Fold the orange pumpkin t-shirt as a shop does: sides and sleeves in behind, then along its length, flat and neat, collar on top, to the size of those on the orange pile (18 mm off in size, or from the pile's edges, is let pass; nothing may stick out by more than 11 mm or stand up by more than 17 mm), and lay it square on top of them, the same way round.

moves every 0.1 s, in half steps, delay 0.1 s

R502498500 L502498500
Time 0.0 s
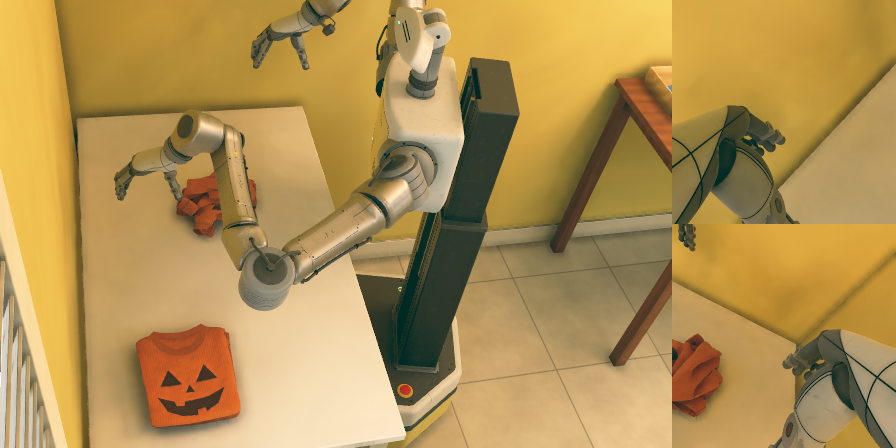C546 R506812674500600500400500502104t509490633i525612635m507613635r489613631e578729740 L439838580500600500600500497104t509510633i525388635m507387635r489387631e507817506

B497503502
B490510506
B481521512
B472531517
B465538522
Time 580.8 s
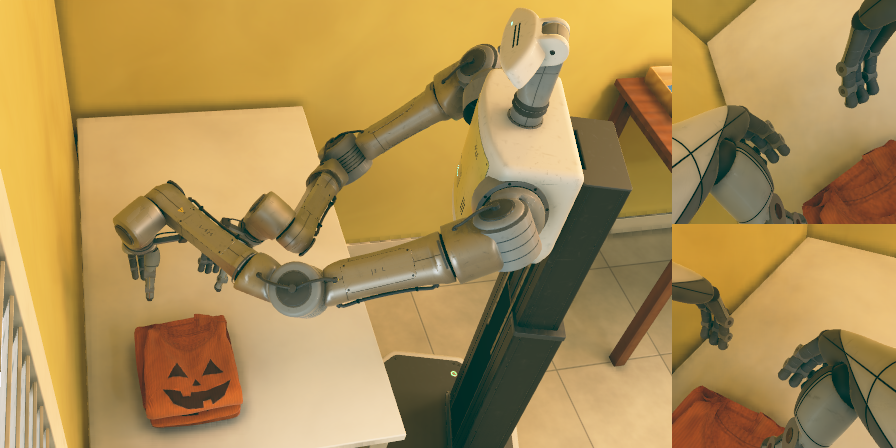C546 R477858538470583453461535585066t512510634i525592636m506592635r489593631e549829611 L445858530508594467524466409067t512491634i525408636m506408635r489408632e524801488

R505500511507482503500t501505500i500491500m500490500r500490500
R506496517509474504500t501504500i500495500m500495500r500495500e487488540
R506496519511468504500t501504500i500495500m500496500r500495500e486486546 L502498502
R508496519511466502500m500498500r500498500e488484546
R508498519513466501500t501503500
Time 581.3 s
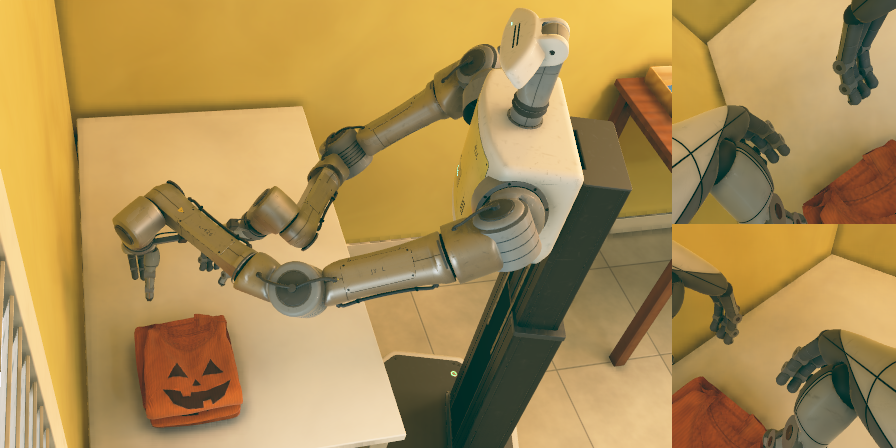C546 R478858542479586454443527577049t513517634i525583636m506583635r489583631e550829616 L445858530508594467524466409067t512491634i525408636m506408635r489408632e524801488

R508496517513466503500t500505500i500496500m500498500
R506496517513466501500t500500501i501500500m500499500
R506496515511466502500t500500501i500501500e497490531
R506496515511466502500t500499500
R505498513511466504500
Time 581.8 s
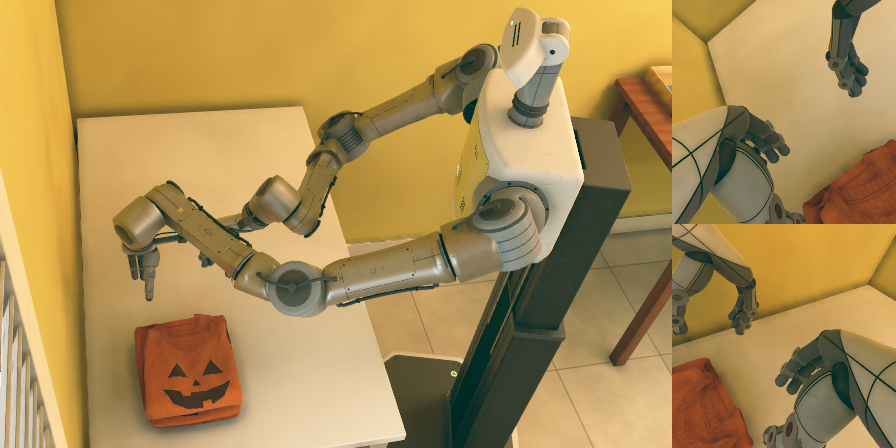C546 R480858546491591459421518558045t513520635i525581636m506581635r489582631e548826627 L445858530508594467524466409067t512491634i525408636m506408635r489408632e524800488

R505498511512466506500
R507498511510466508500
R505498513507466511500
R505498513507466511500
R505500513507468511500e498480544
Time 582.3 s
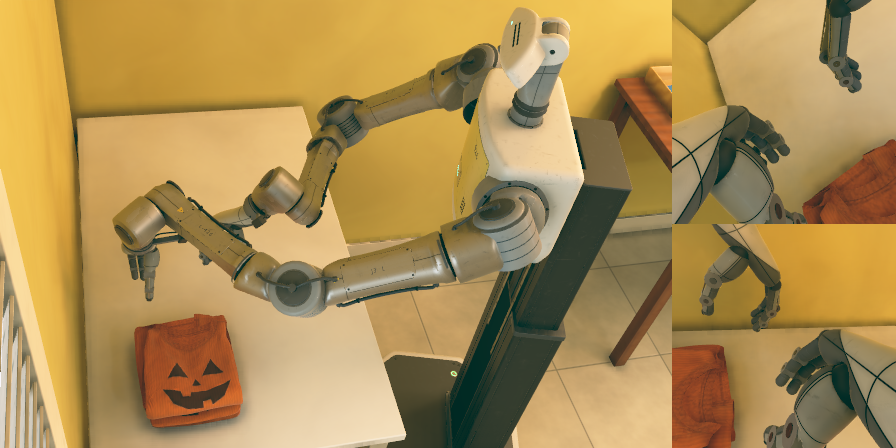C546 R481858549496594466406507532045t514520634i525582636m506581635r489582631e547822636 L445858530508594467524466409067t512491634i525408636m506408635r489408632e524800488

R507500513505466513500
R505500513505466513500
R505500511507466511500
R505500511507468511500
R507500511505468511500
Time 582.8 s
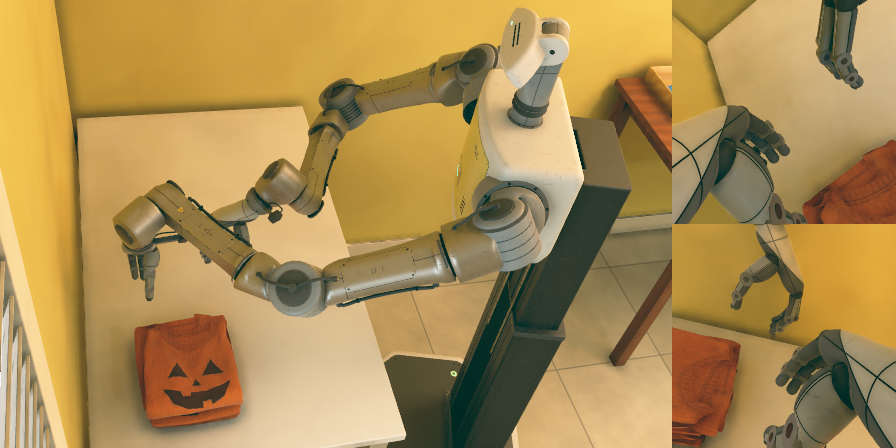C546 R482858553495596471400495502045t514520634i525582636m506581635r489582631e548817647 L445858530508594467524466409067t512491634i525408636m506408635r489408632e524801488

R506502509505466511500
R504502509505466513500e497472531
R504502507507466513500e496472528
R504502507507466513500e495474524
R503502505505468511500e495474522
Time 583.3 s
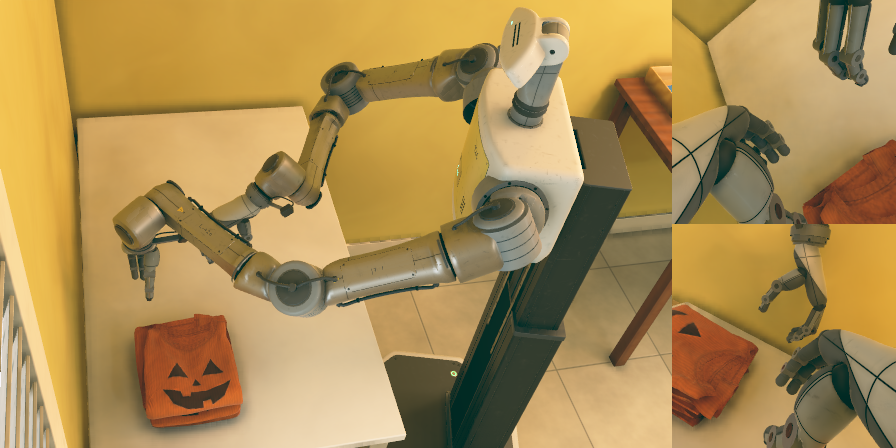C546 R482859555493597475406485470045t514520634i525582636m506581635r489582631e548812656 L445858530508594467524466409067t512491634i525408636m506408635r489408632e524800488

R503502503505468511500
R504502501505466511500
R502504502501466512500
R500506502497468513500
R500508500493468514500
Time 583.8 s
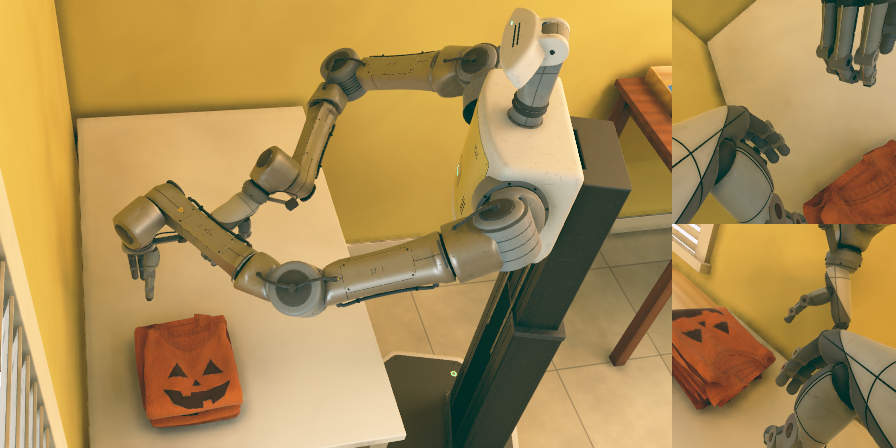C546 R482861556489596475421477443045t514520634i525582636m506581635r489582631e547805661 L445858530508594467524466409067t512491634i525408636m506408635r489408632e524801488

R500510498491468512500
R497512497491466512500
R495514497491466512500
R493514495491468512500
R495516495491468512500
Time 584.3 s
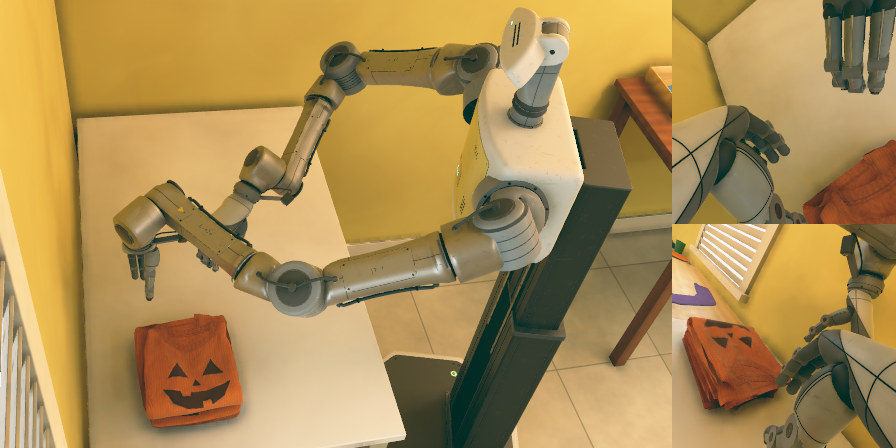C546 R481864555487593464445463425045t514520634i525582636m506581635r489582631e547802663 L445858530508594467524466409067t512491634i525408636m506408635r489408632e524801488

R494516493491468514500
R492520494491468512500
R492520494491468512500
R492520494490468510500
R493522489490466509500
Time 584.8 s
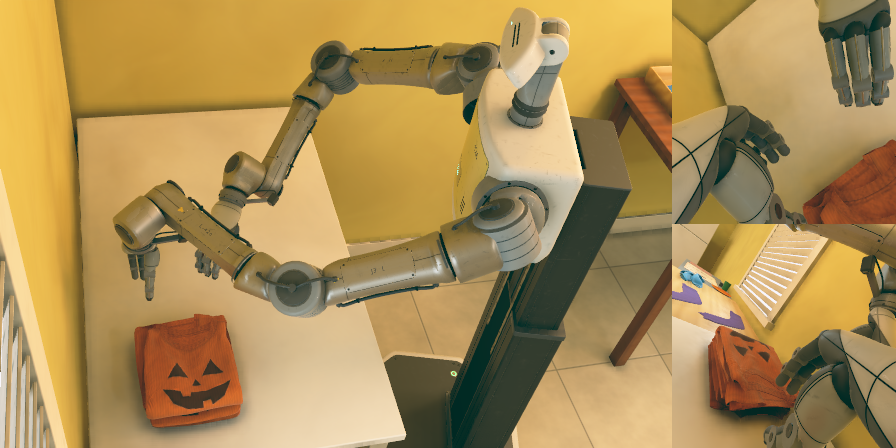C546 R478869553488587453474451416045t514520634i525582636m506581635r489582631e541798658 L445858530508594467524466409067t512491634i525408636m506408635r489408632e524801488

R491524488487466505500
R492528481486468501500
R493530477485470499500
R495530477486472501500
R499540488489478496500e510568362
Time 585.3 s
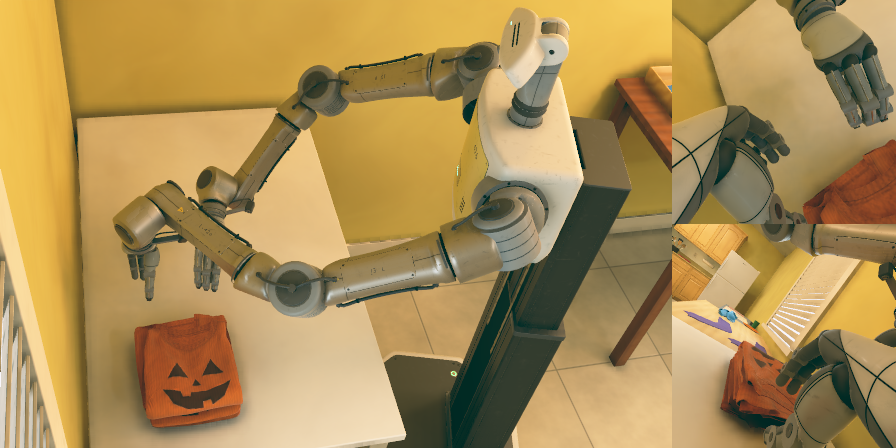C546 R476877549501580440500440420045t514520634i525582636m506581635r489582631e534802638 L445858530508594467524466409067t512491634i525408636m506408635r489408632e524801488

R501536494493484495500e522570353
R498500484495488503500e525554377
R497476480495492507500e519526432
hold
hold
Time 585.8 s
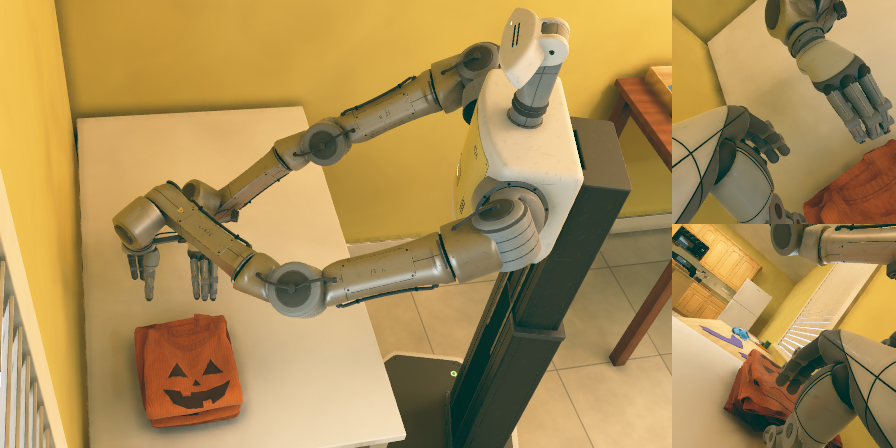C546 R475880545509576436511435425045t514520634i525582636m506581635r489582631e537815610 L445858530508594467524466409067t512491634i525408636m506408635r489408632e524801488

hold
hold
R515500503500504498500e494490526
R519492494498504500500e487480552
R521476483493506506500e487476567
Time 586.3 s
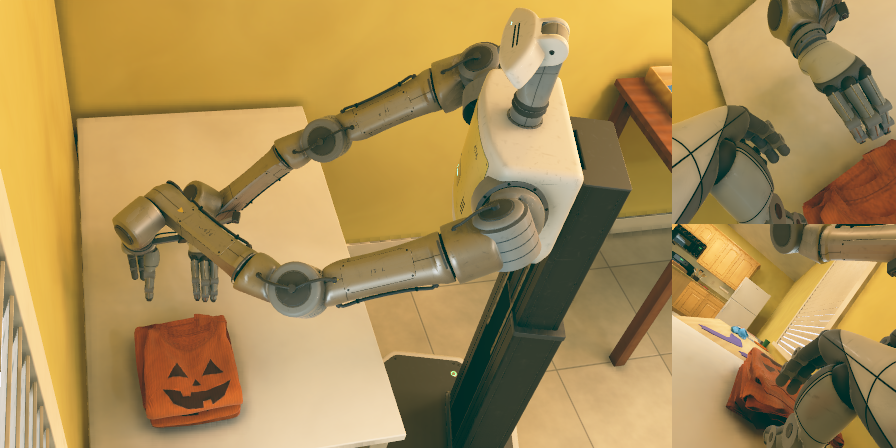C546 R475881545508576436509435425045t514520634i525582636m506581635r489582631e537814611 L445858530508594467524466409067t512491634i525408636m506408635r489408632e524801488

R520474479491508506500e494484557
R521480477489508505500e504496536
R523486474489508505500
R521488475491510504500
R519492475491510504500
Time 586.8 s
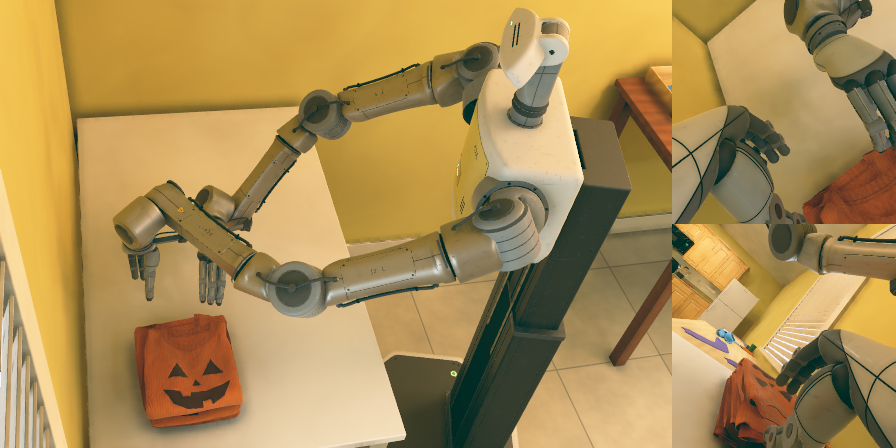C546 R479877538500571429507429430045t514520634i525582636m506581635r489582631e535810626 L445858530508594467524466409067t512491634i525408636m506408635r489408632e524801488

R519496475493506504500
R519498473494504501500
R518500469
R515502468498502500500
R514504470
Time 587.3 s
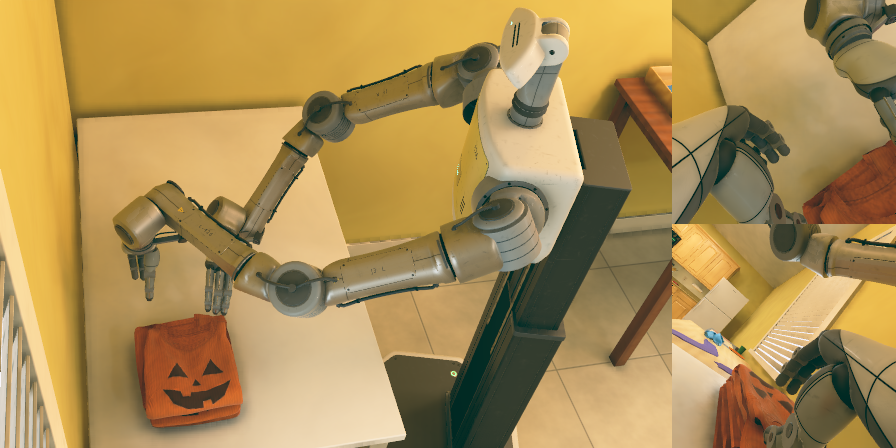C546 R483876531496567426505426433045t514520634i525582636m506581635r489582631e538813629 L445858530508594467524466409067t512491634i525408636m506408635r489408632e524801488

R513506476
R509512484
R506516490
R505516495
R503514497
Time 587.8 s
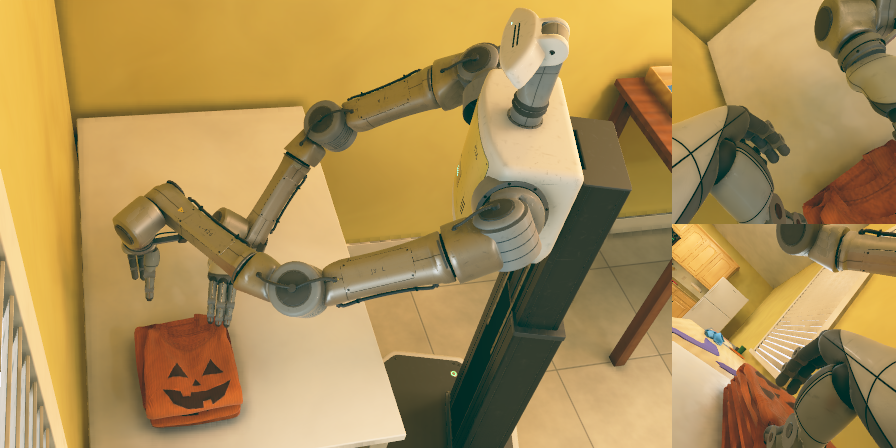C546 R485880526495567426505426433045t514520634i525582636m506581635r489582631e539816624 L445858530508594467524466409067t512491634i525408636m506408635r489408632e524801488

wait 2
Rt499496501
Rt499495501
Rt499494501
Rt499493501
Rt499493501
Rt499492501
R503504495t499492501
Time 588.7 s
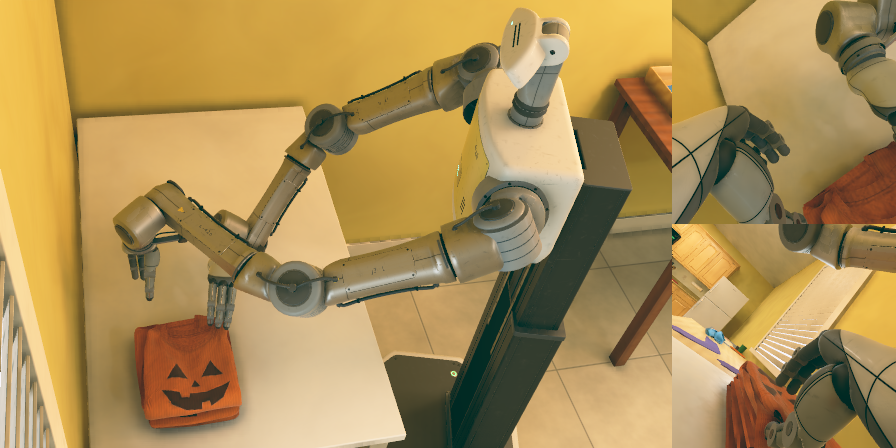C546 R485881526495567426505426433042t514523634i525582636m506581635r489582631e540817622 L445858530508594467524466409067t512491634i525408636m506408635r489408632e524801488

R502508491498498500500t498491501
R502508489
R501502485t499493500
R503500485t499494500
R503500485
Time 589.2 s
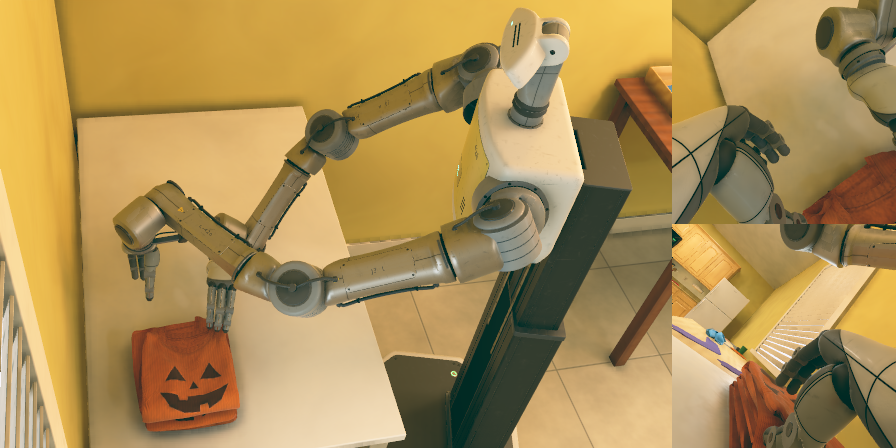C546 R484882524496567425506426433047t513518635i525582636m506581635r489582631e540818618 L445858530508594467524466409067t512491634i525408636m506408635r489408632e523801488

R504498489t500498500
R505498495t500499500
Rt500501500
hold
Rt500501500
Rt500502500
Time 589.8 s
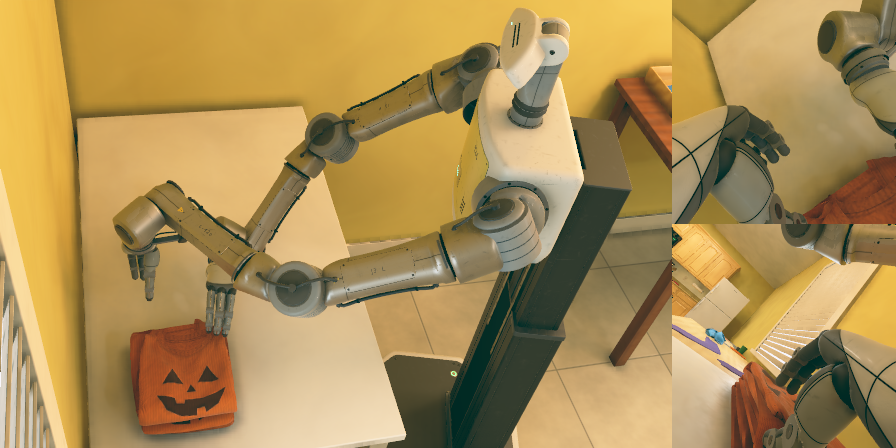C546 R484882522496567426506426433048t513517634i525582636m506581635r489582631e540818616 L445858530508594467524466409067t512491634i525408636m506408635r489408632e524801488

Rt500502500
Rt500503500
hold
Rt500503500
hold
Ri500499500
R502498502504500499500t501504500i500496500m500496500r500496500
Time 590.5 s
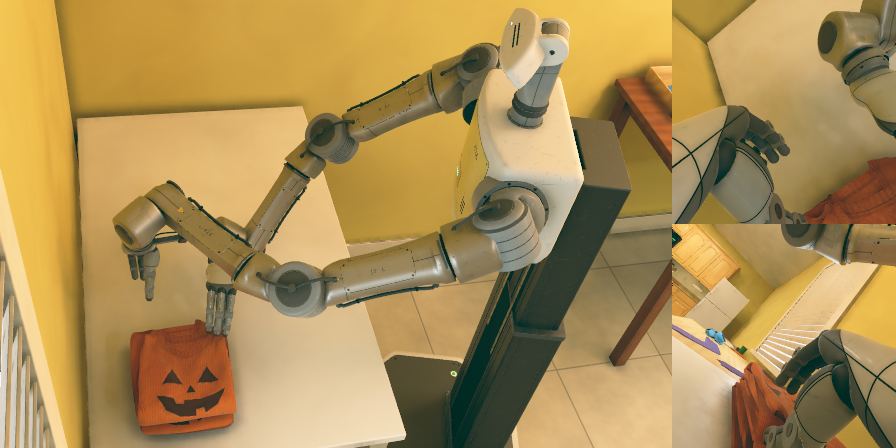C546 R484882522496566425506426433046t513520634i525582636m506581635r489582631e540819616 L445858530508594467524466409067t512491634i525408636m506408635r489408632e524801488

R502498502508500500500t501506500i500494500m500495500r500495500
R502500502515500501500i500494500m500495500r500495500
R502502500519500502500t501505500i500496500m500496500r500495500
R504502499521500503500t500505499i500497499m500498500r500493500
R502502500521500503500t501514497i500492498m500496499r500493500
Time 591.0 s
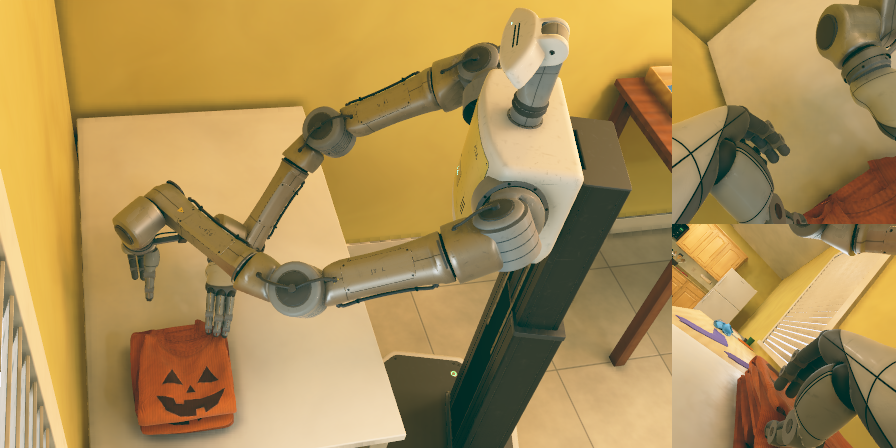C546 R484883522496573432506432427033t514525634i525575636m506575635r489576631e538815619 L445858530508594467524466409067t512491634i525408636m506408635r489408632e524801488

R502500500519500502500t500502500i500498500m500499500r500499500
R502500502515502501500t500503500i500498500m500499500r500498500
Rt500503500i500498500m500498500r500496500
R502498502502500500500t500503500
Rt500501500i500498500r500496500
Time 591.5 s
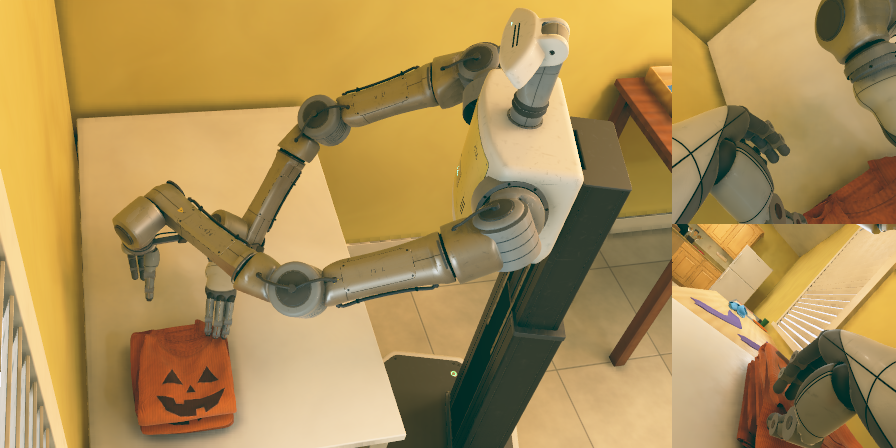C546 R484885522494582443506444418022t516533634i525570635m506572635r489570631e535810622 L445858530508594467524466409067t512491634i525408636m506408635r489408632e524801488

R504498499m500498500r500497500
Rt499499500
Rt499498500
Rr500499500
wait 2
R504498499
hold
R504498499
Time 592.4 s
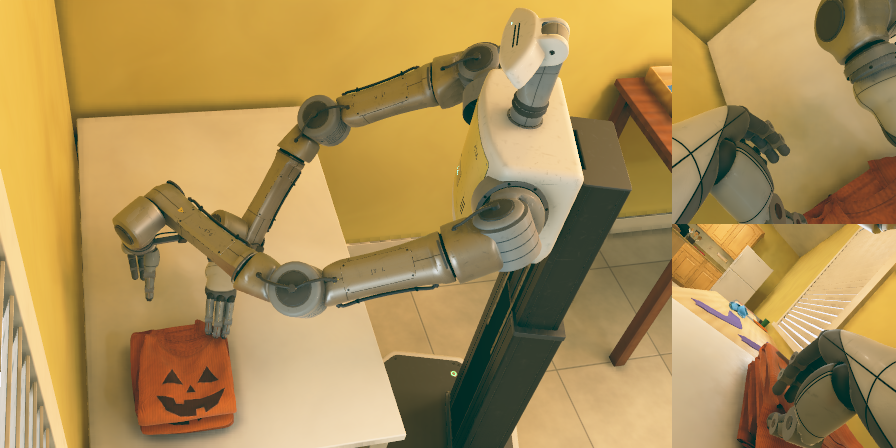C546 R484885522494582443506444418020t516533634i525568635m506569635r489564631e535810621 L445858530508594467524466409067t512491634i525408636m506408635r489408632e524801488

hold
Ri500501500
Rt500501500i500499500
Rt501512497i499494499m500497499
R502500502t502525492i499486496m500493498
R502500502500500502500t504534485i498482493m500490496
R502500502t502526488i498485494m500491497r500498500
R503500503t502522489i498485494m500493498r500497500
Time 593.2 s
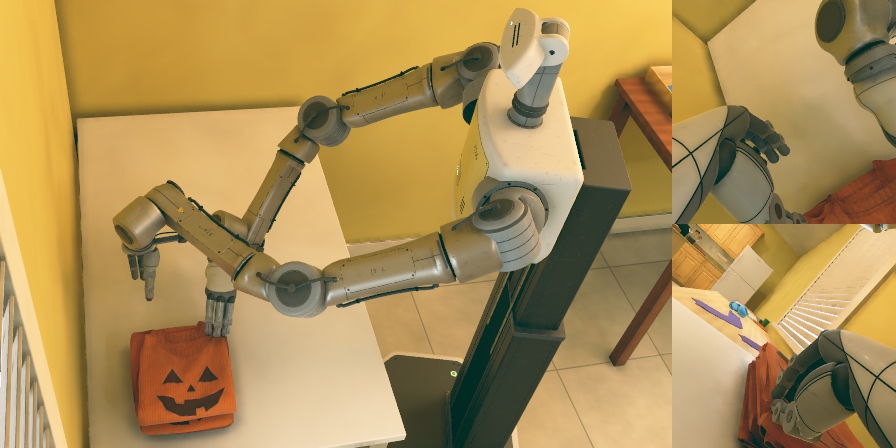C546 R484885522494582444507444417000t518547630i524561633m506564633r489564631e535810621 L445858530508594467524466409067t512491634i525408636m506408635r489408632e524801488

R503500503t502522489m500493498
Rt502523488i498483493r500497500
Rt502523488i497482493m499492497r500497500
Rt502523488i497481493m499491497
Rt502524487r500498500
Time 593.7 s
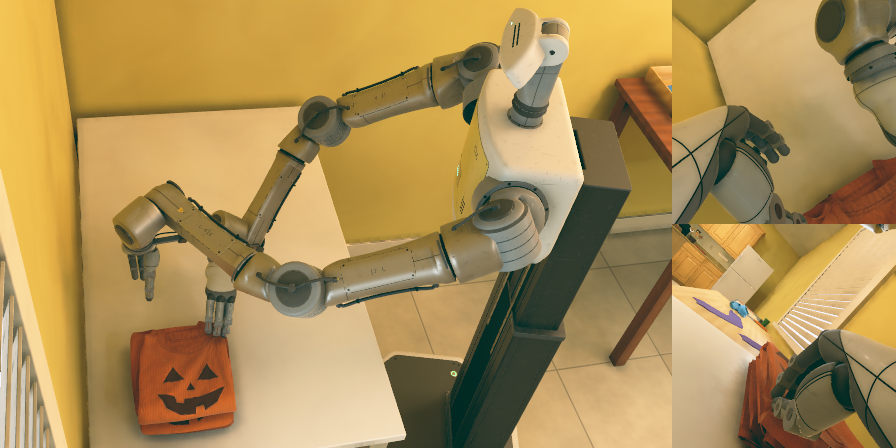C546 R484885522494582444507444417000t519548630i524561634m506561633r489559631e535810621 L445858530508594467524466409067t512491634i525408636m506408635r489408632e524801488

Rt502525487i497481492m500492497r500498500
Rt502526487i497481492m500492497
Rt503526487
Rt503526486i498479491m500491496r500499500
Rt503526486r500498500
Rt503526486m500490496
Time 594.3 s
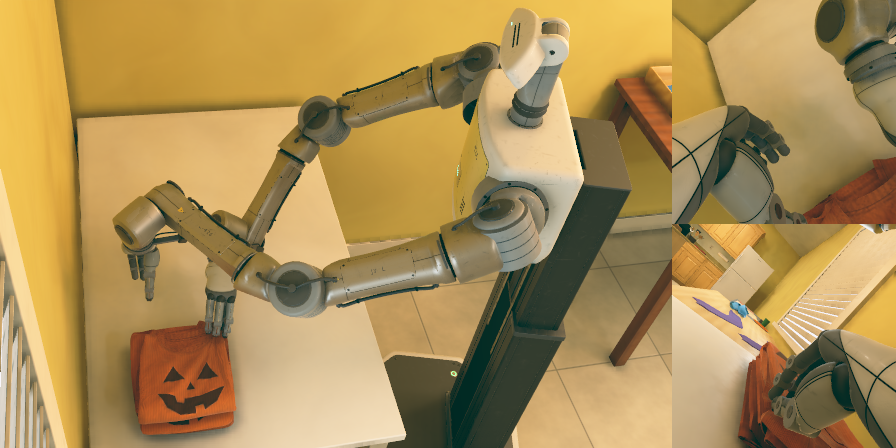C546 R484885522494582444507444417000t519549631i526559635m506560634r489557632e535810621 L445858530508594467524466409067t512491634i525408636m506408635r489408632e524801488

Rt503526486i496480491
Rt503526486i497479491
Rt503526486r500499500
Rt503526486i501477490
Rt502524486
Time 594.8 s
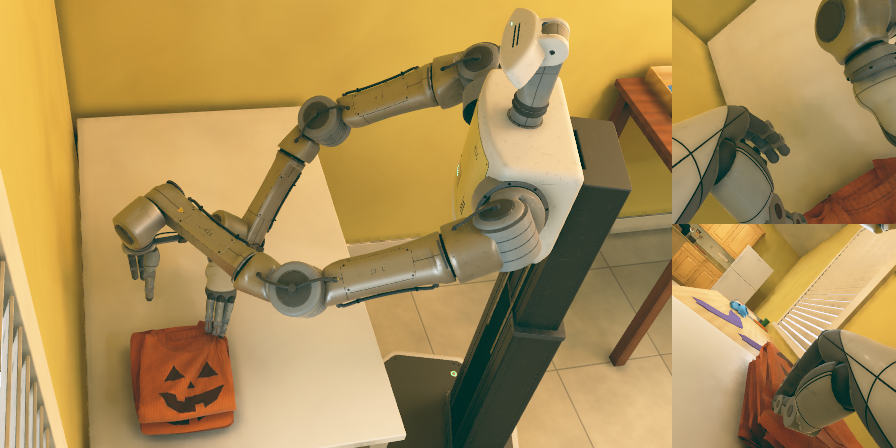C546 R484885522494582444507444417000t519551630i518561635m505557634r489555632e535810621 L445858530508594467524466409067t512491634i525408636m506408635r489408632e524801488

Rt502524487i501478490m500491496
Rt502524487r500499500
Rt502524487
Rt502524487
Rt502524486
Rt502524486
R502496502t502524486
R502492502t502524486
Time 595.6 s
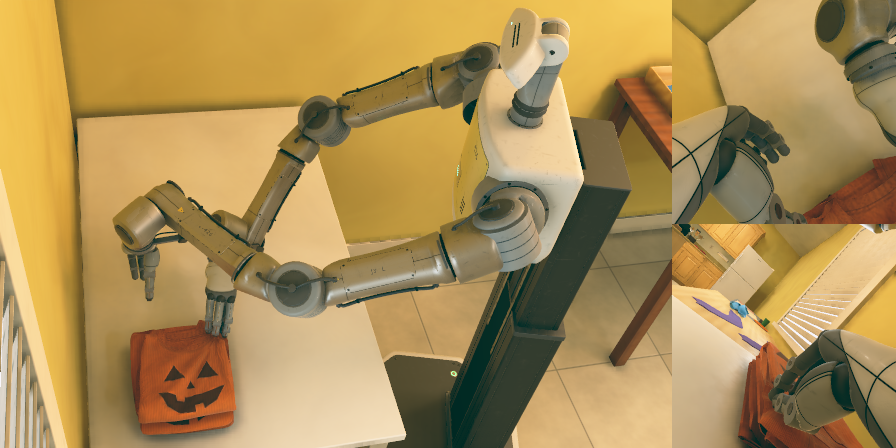C546 R484885523494582444507444417000t519553630i526559635m505559634r489554632e535810621 L445858530508594467524466409067t512491634i525408636m506408635r489408632e524801488

R500488502t502524486
R500486502502500500500t502524486m501490495
R500484502t502524486
R500484502t502524486
R500488502t502524486
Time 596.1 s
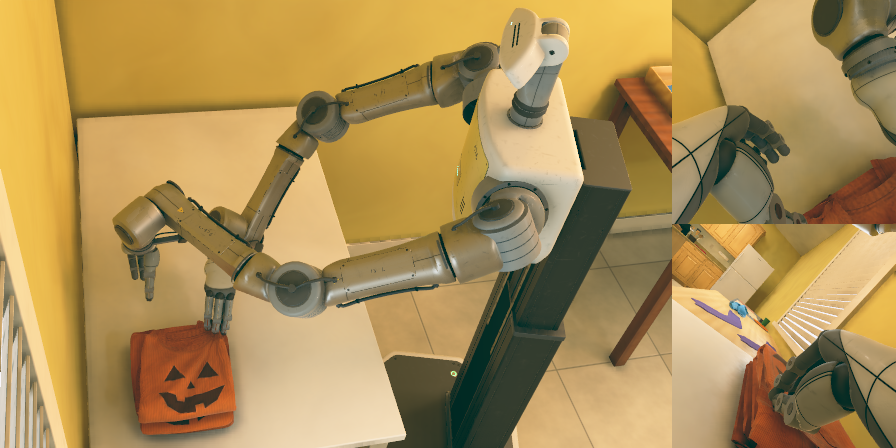C546 R483882523494583444507445417000t519553630i526559635m506559634r489554632e534808623 L445858530508594467524466409067t512491634i525408636m506408635r489408632e524801488

Rt502524486
R504496501t502524486
Rt502524486
Rt502524486
Rt502524486
R502498502t502524486
Rt502524486
Rt502524486
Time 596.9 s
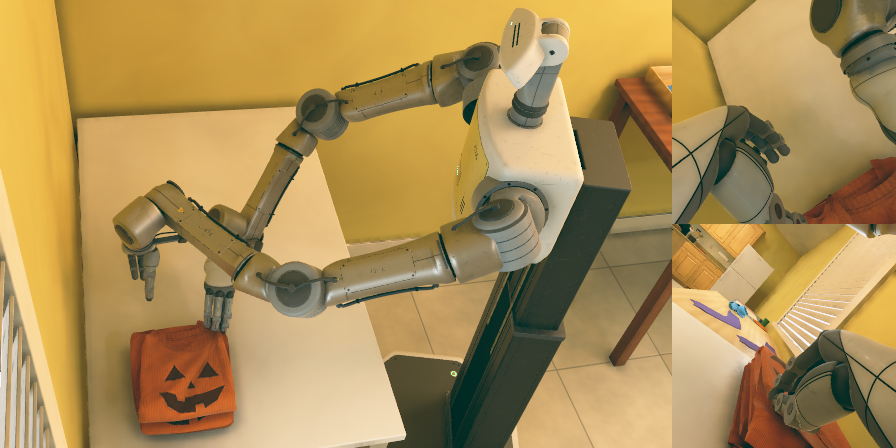C546 R483881523494583444507445417000t519553630i526559635m506559634r489554632e533807624 L445858530508594467524466409067t512491634i525408636m506408635r489408632e524801488

Rt502524486
Rt502524486
Rt502524486
Rt502524486
Rt502524486
Rt502524486
Rt502524486
Rt502524486
Rt502524486
Rt502524486
Rt502524486
R502496502t502524486
R501494504t502524486
R500490508t502524486
R500488510t502524486
R500488508498498498500t502524486
R500488508t502524486e494490493
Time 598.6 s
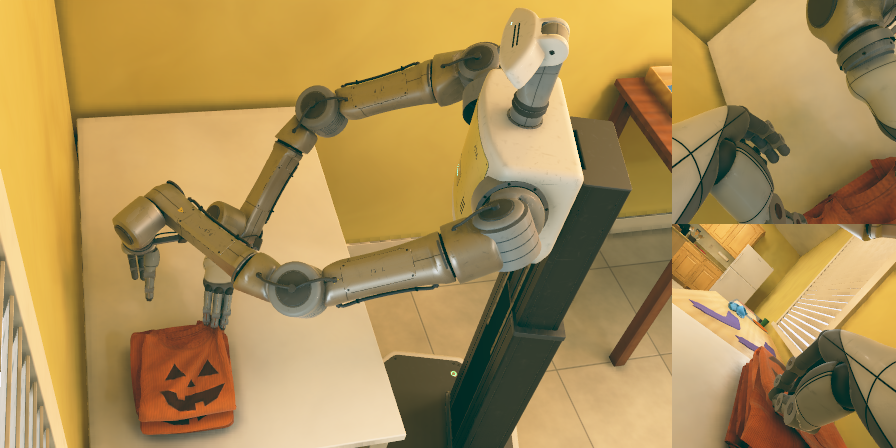C546 R482880524494583444507445417000t519553630i526559635m506559634r489554632e533806625 L445858530508594467524466409067t512491634i525408636m506408635r489408632e524801488

R499490506500500500500t502524486
R499492504t502524486
R501494504t502524486
Rt502524486
Rt502524486
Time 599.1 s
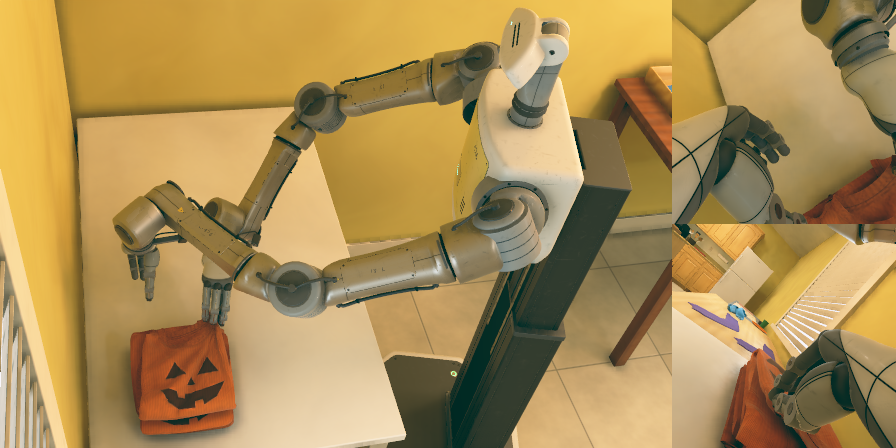C546 R482878526494583444507444417000t519553630i526559635m506559634r489554632e532804626 L445858530508594467524466409067t512491634i525408636m506408635r489408632e524801488

Rt502524486
Rt502524486
Rt502524486
Rt502524486
Rt502524486
Rt502524486
Rt502524486
Rt502524486
Rt502524486
Rt502524486
Rt502524486
Rt502524486
Rt502524486
Rt502524486
Rt502524486
Rt502524486
Rt502524486
Rt502524486
Rt502524486
Rt502524486
Rt502524486
Rt502524486
Rt502524486
Rt502524486
Rt502524486
Rt502524486
Rt502524486
Rt502524486
Rt502524486
Rt502524486
Rt502524486
Rt502524486
Rt502524486
Rt502524486
Rt502524486
Rt502524486
Rt502524486
Rt502524486
Rt502524486
Rt502524486
Rt502524486
Rt502524486
Rt502524486
Rt502524486
Rt502524486
Rt502524486
Rt502524486
Rt502524486
Rt502524486
Rt502524486
Rt502524486
Rt502524486
Rt502524486
Rt502524486
Rt502524486
Rt502524486
Rt502524486
Rt502524486
Rt502524486
Rt502524486
Rt502524486
Rt502524486
Rt502524486
Rt502524486
Rt502524486
Rt502524486
Rt502524486
Rt502524486
Rt502524486
Rt502524486
Rt502524486
Rt502524486
Rt502524486
Rt502524486
Rt502524486
Rt502524486
Rt502524486
Rt502524486
Rt502524486
Rt502524486
Rt502524486
Rt502524486
Rt502524486
Rt502524486
Rt502524486
Rt502524486
Rt502524486
Rt502524486
Rt502524486
Rt502524486
Rt502524486
Rt502524486
Rt502524486
Rt502524486
Rt502524486
Rt502524486
Rt502524486
Rt502524486
Rt502524486
Rt502524486
Rt502524486
Rt502524486
Rt502524486
Rt502524486
Rt502524486
Rt502524486
Rt502524486
Rt502524486
Rt502524486
Rt502524486
Rt502524486
Rt502524486
Rt502524486
Rt502524486
Rt502524486
Rt502524486
Rt502524486
Rt502524486
Rt502524486
Rt502524486 L504498499500496500500t501497500i500502500m500503500r500503500
Rt502524486 L503498495500488500500t501493500i500506500m500506500r500506500
Rt502524486 L502500489500480500500t502490500i500509500m500509500r500509500
Rt502524486 L500502484500470500500t502490500i500510500m500510500r500506500
Rt502524486 L500504482500464500500t501497500i500505500m500505500r500505500
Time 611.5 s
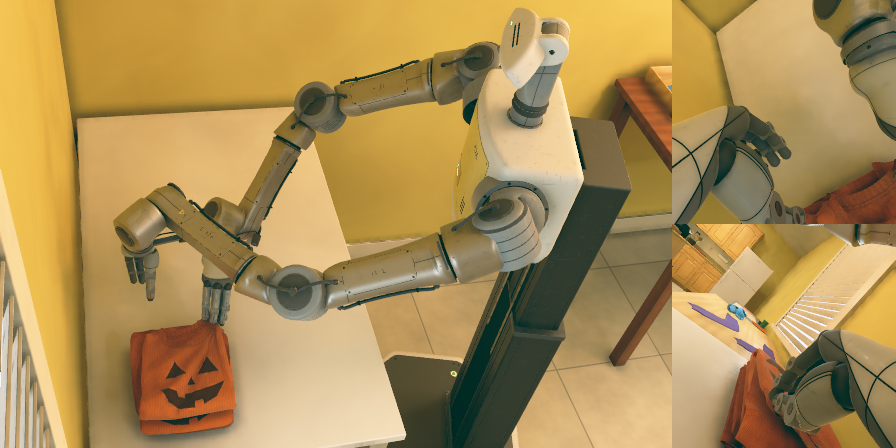C546 R482878526495583444507444417000t519553630i526559635m506559634r489554632e532804626 L444858528512594468533466412052t513483634i525415636m506415635r489415632e524801487

Rt502524486 L502504481500460500500t500498500i500504500m500504500r500504500e504508489
Rt502524486 L502506481500460500500m500501500
Rt502524486 L503508479500460500500t500490499i500507499m500503500r500502500
Rt502524486 L503508479500460500500t500499500i500501500m500501500
Rt502524486 L503510479500460500500t500497500i500502500m500502500
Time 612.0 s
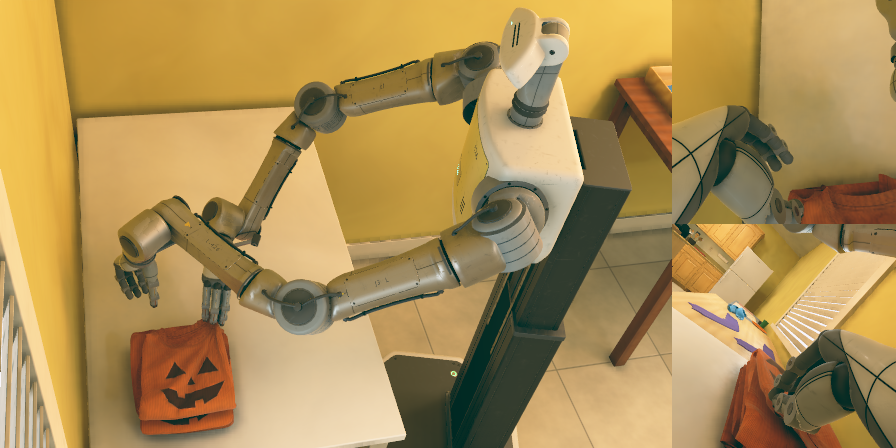C546 R482878526495583444507444417000t519553630i526559635m506559634r489554632e532804626 L444860523523594475563466430038t514476634i525423635m506421635r489420632e527805482

Rt502524486 L504510481500460500500t499503501i500497500m500499500
Rt502524486 L506512480498462500500
Rt502524486 L508512480498462500500m500499500
Rt502524486 L509512477500460500500
Rt502524486 L510512473500460500500
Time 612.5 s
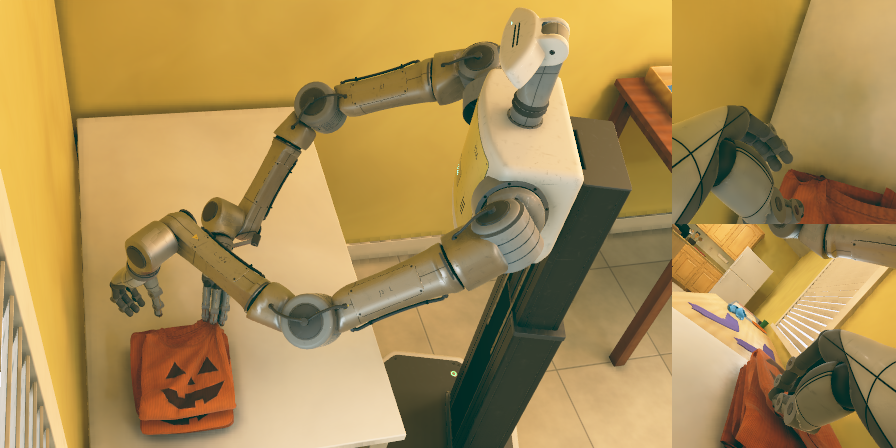C546 R482878526495583444507444417000t519553630i526559635m506559634r489554632e532804626 L445864518531594485583466457041t514478634i525421635m506420635r489420632e530811479

Rt502524486 L512514473500460500500
Rt502524486 L513518475498460500500
Rt502524486 L513522476498460500500
Rt502524486 L510524481500462500500
Rt502524486 L507528486500466500500
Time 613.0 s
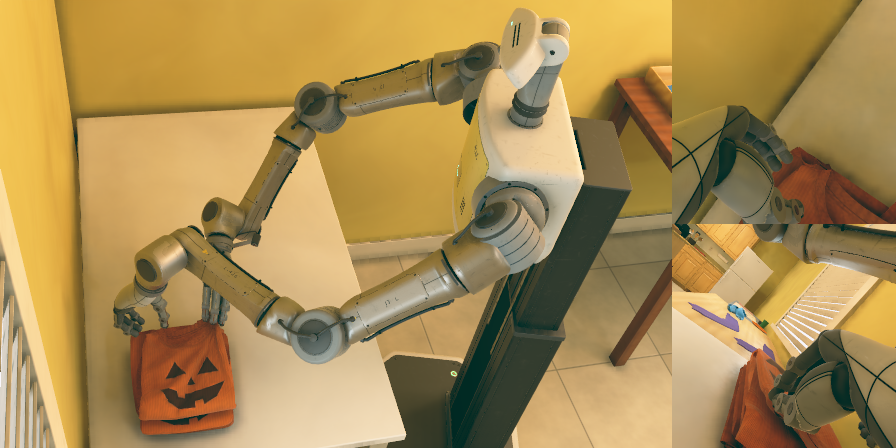C546 R482878526495583444507444417000t519553630i526559635m506559634r489554632e532804626 L448869511534594497593466490041t514478634i525420635m506420635r489420632e535817476

Rt502524486 L506530492498472500500
Rt502524486 L505532497498482500500
Rt502524486 L504528499500492500500
Rt502524486 L502514502
Rt502524486
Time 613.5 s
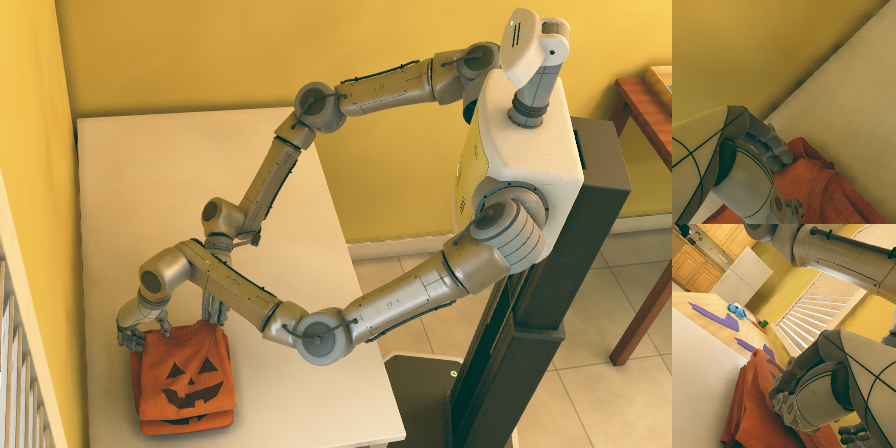C546 R482878526495583444507444417000t519553630i526559635m506559634r489554632e532804626 L448877510535594503593465507041t514478634i525420635m506420635r489420632e538821478

Rt502524486
Rt502524486
Rt502524486
Rt502524486
Rt502524486
Rt502524486
Rt502524486 L500498500
Rt502524486
Rt502524486
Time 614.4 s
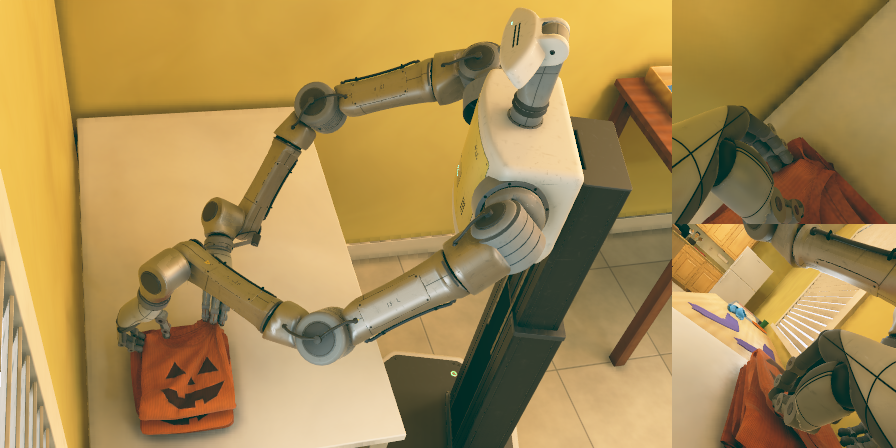C546 R482878526495583444507444417000t519553630i526559635m506559634r489554632e532804626 L448877510534594503594465507041t514478634i525420635m506420635r489420632e538821478

Rt502524486
Rt502524486
Rt502524486
Rt502524486 L504500501499500504500
Rt502524486 L504504501499500506500
Rt502524486 L504508501500502508500
Rt502524486 L504508501498502509500
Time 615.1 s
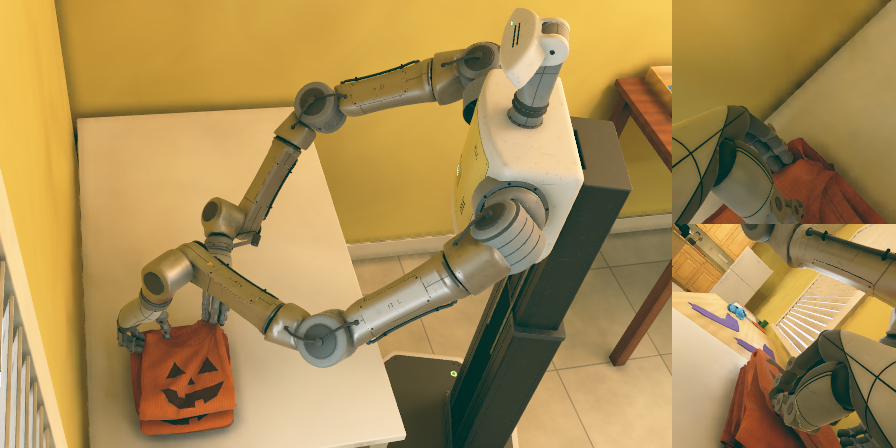C546 R482878526495583444507444417000t519553630i526559635m506559634r489554632e532804626 L448878510532595503595468507041t514478634i525420635m506420635r489420632e539822478

Rt502524486 L506508501498502509500
Rt502524486 L504506501500502508500
Rt502524486 L504504501
Rt502524486
Rt502524486
